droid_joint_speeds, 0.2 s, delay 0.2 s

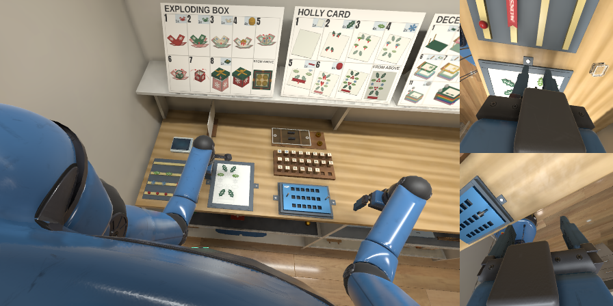R joints 19 18 79 0 -97 -19, 521 -367 117, 0 0 -100, 0 -100 0, 94. L joints 10 5 84 1 -89 95, 461 282 50, 0 -1 -100, 97 26 0, 32. Torso joints 814. Base. Head 23 58. Camera 94 27 919, 49 21 -85, 39 -92 0

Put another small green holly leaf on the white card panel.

[0.00, 0.00, -0.01, 0.00, 0.00, 0.00, 0.00, 0.56, 0.03, -0.04, -0.01, 0.00, -0.17, 0.66, 0.000, 0.000, 0.000, 0.00, 0.00, 0.00]
